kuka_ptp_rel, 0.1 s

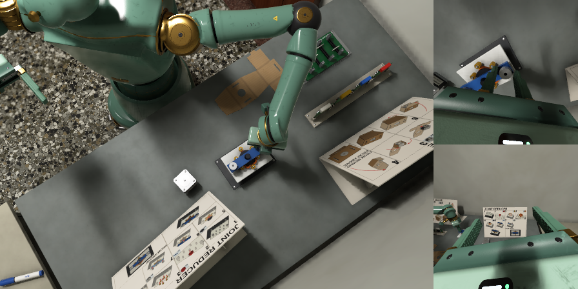R joints 111 44 -48 135 -131 70 20, 440 -32 519, 60 78 -14, 79 -57 22, 110. L joints 77 111 -79 121 -113 86 167, 311 520 107, 0 -1 -100, -2 100 -1, 34. Torso joints 203. Base. Camera 588 420 1241, -22 -4 -98, -18 98 0

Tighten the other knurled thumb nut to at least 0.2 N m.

; hold
